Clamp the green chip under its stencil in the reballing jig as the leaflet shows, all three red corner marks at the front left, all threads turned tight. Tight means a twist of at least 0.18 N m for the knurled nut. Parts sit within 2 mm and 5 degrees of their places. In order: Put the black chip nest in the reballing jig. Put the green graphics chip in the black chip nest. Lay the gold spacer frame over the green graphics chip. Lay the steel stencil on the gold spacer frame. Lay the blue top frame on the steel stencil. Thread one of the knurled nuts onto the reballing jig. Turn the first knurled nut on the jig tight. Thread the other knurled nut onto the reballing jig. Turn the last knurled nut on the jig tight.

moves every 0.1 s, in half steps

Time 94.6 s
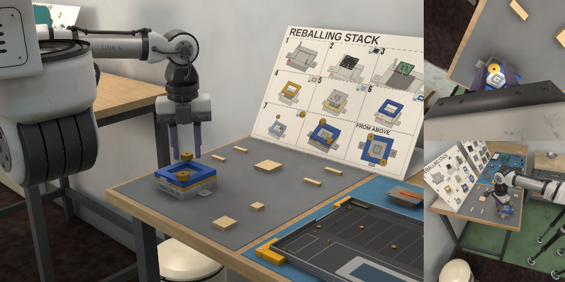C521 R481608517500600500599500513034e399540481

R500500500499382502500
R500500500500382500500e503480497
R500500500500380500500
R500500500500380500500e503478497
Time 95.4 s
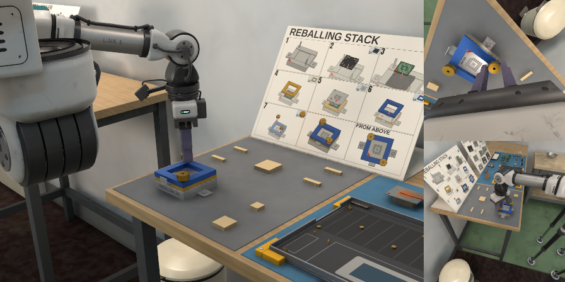C521 R481608517500600500489500599025e400532480

hold
R500500500500500500500
hold
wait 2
R500500500500550500500e500504500
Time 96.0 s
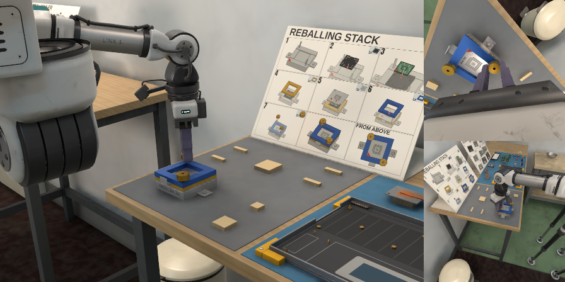C521 R481608517500600500494500600025e400532480

R500500500500600500500
R500500500500618500500e495520502
R500500500500618500500
R500500500501618498500e495520502
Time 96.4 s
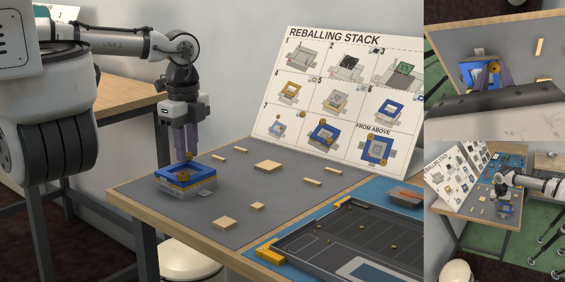C521 R481608517500600500565500576025e400536480

R500500500501620498500
R502500501500620500500e497520503
R502500501498618499500e499512502
R502500501498618499500
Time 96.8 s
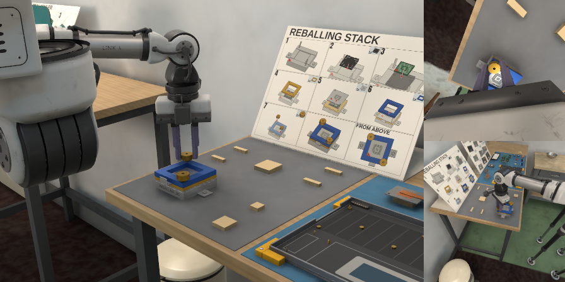C521 R480608517499600500599500486025e399540481

R502500501501620498500e497516501
R502500501501620498500
R502500501499620497500e497516501
R502500501499618497500
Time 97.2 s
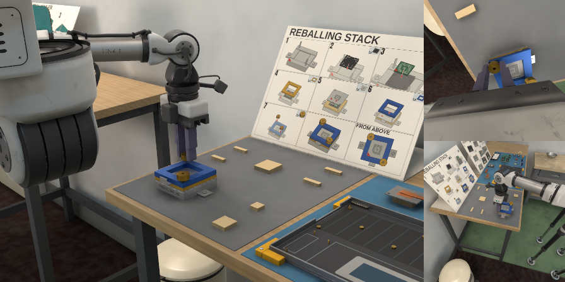C521 R480608517499600500550500413025e398543481

R502500501499618497500e501514503
R502500501499620497500
R502500501499620497500e498506499
R502500501499618497500
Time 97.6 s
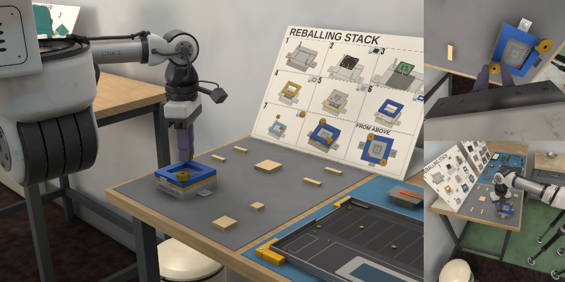C521 R480608517500600500474500404025e398546481

R503500499500618500500e500508500
R503500499500620500500
R503500499498620499500e503512503
R503500499498618499500
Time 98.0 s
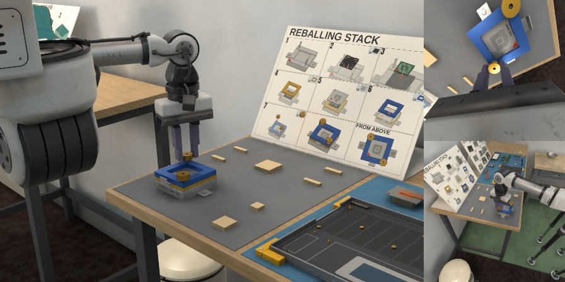C521 R480608517500600500404500471025e398548481

R503500499499618497500e498502499
R503500499499620497500
R503500499500620500500e502506501
R503500499499620497500
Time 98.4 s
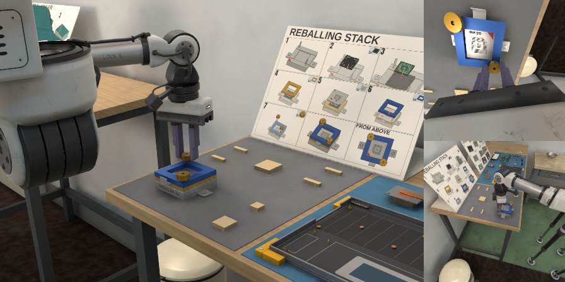C521 R480608517499600500418499557025e398549482

R503500499499610497510e498506499
R502500501498568499500
R502500501500526500500
hold
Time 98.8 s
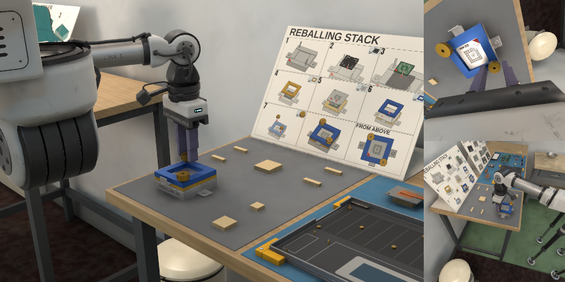C521 R481608517499600500448499586035e398550482

hold
hold
R498502499498490499500
R498502499500448500500
R500500500500406500500e498496499
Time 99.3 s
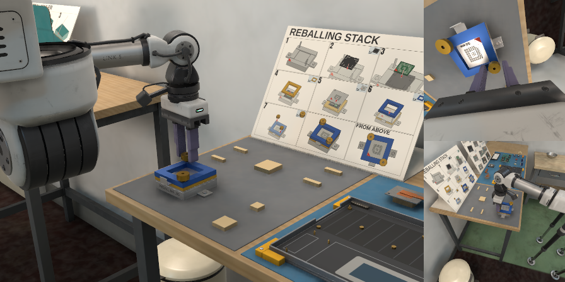C521 R481608517500600500435500576035e398550482

R500498500500386500500
R500500500500382500500e502492501
R500502500500380500500
R500500500501380503500e502490501
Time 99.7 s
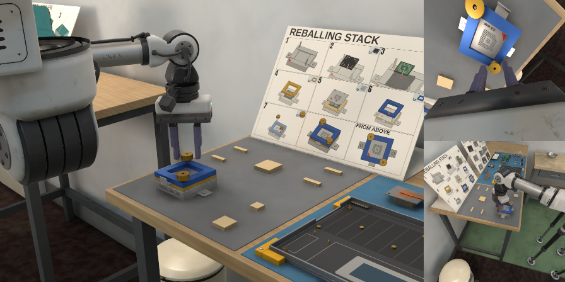C521 R481608517500600500400500498035e398549481

R500500500499382502500e501484498
R500498500500382500500
R500500500500380500500
R500498500500380500500e502488501
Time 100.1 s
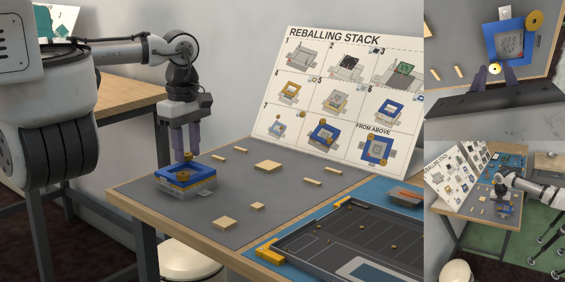C521 R481608517500600500431500428035e398547481

R500502500499382502500
R500500500499382502500e504488502
R500502500500382500500
R500500500502382501500e501486498
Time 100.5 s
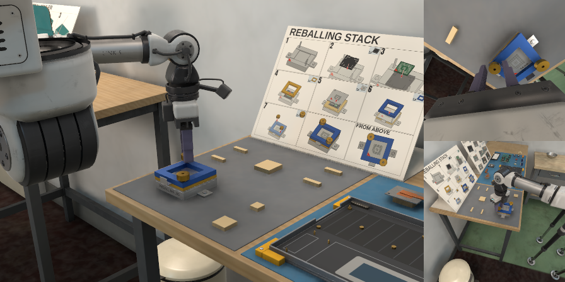C521 R481608517500600500524500403035e398545481

R500500500500380500500
R500498500500380500500e503484499
R500500500500382500500
R501500498499382502500e503482499
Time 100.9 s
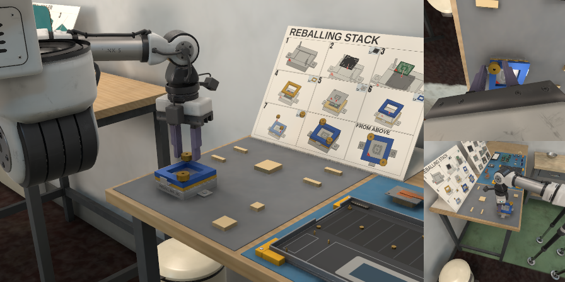C521 R481608517500600500591500458035e398542481

R500500500499380502500
R499500502500380500500e501484498
R500500500500382500500
R498498499500382500500e503480497
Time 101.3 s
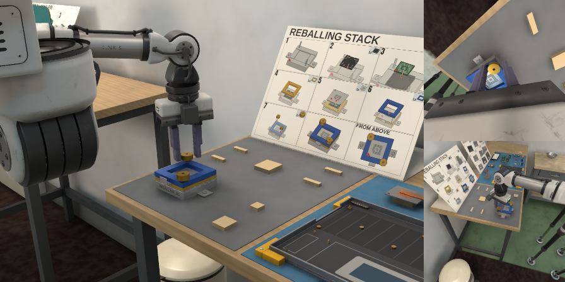C521 R481608517500600500589500545035e399539481

R500500500500382500500
R500500500500382500500e503480497
R500500500500380500500
R500500500500388500466e505480498
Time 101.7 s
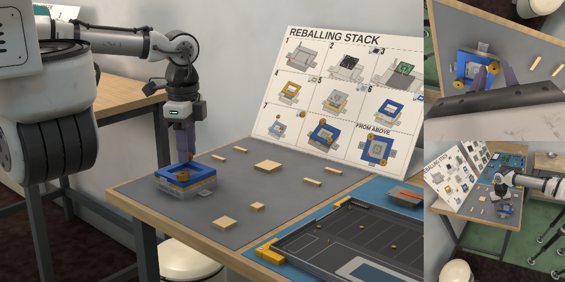C521 R481608517500600500520500598035e400534480

R500500500500432500500
R500500500500476500500
hold
hold
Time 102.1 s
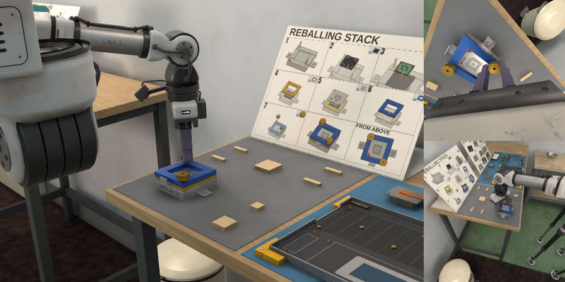C521 R481608517500600500489500599025e400533480

hold
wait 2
R500500500500550500500
R500500500500600500500e497518503
R500500500500618500500
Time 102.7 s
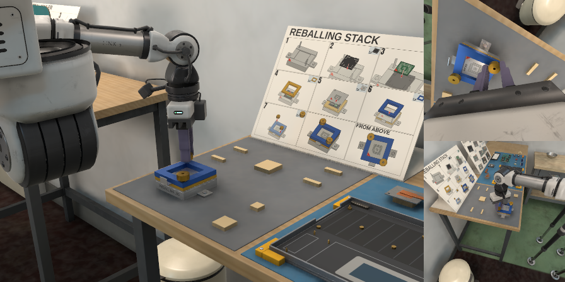C521 R481608517500600500526500597024e400535480

R500500500501618498500e496514500
R500500500501618498500
R500500500500620500500
R502500501500620500500e497518503
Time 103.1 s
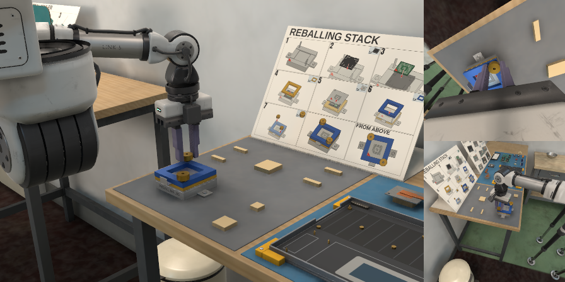C521 R481608517500600500592500540024e399539481

R502500501501618498500
R502500501499618497500e497514501
R502500501498620499500
R502500501501620498500e498510499
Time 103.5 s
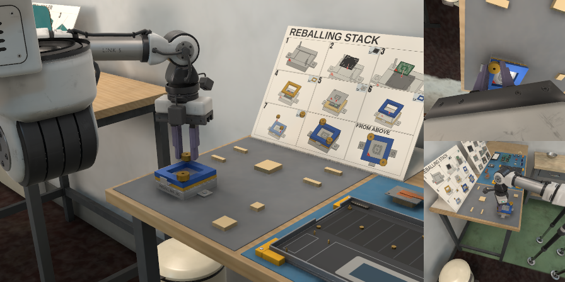C521 R480608517499600500588500453024e399542481

R502500501501618498500
R502500501499618497500e499514502
R502500501499620497500
R502500501501620498500e500508500
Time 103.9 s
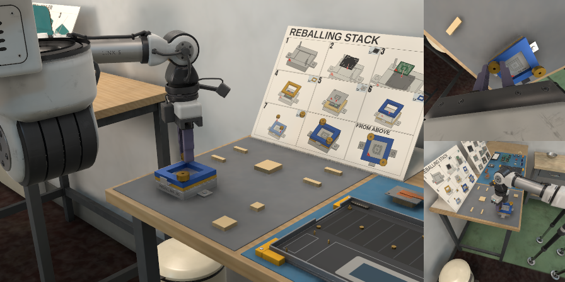C521 R480608517500600500519500402024e398545481

R502500501501618498500
R502500501500618500500e501512503
R502500501500620500500
R503500499499620497500e498506499
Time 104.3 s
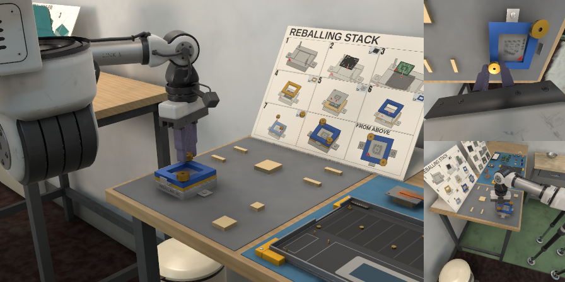C521 R480608517499600500435500424024e398547481

R503500499499620497500
R503500499500620500500e498506499
R503500499500618500500
R503500499498618499500e499508502
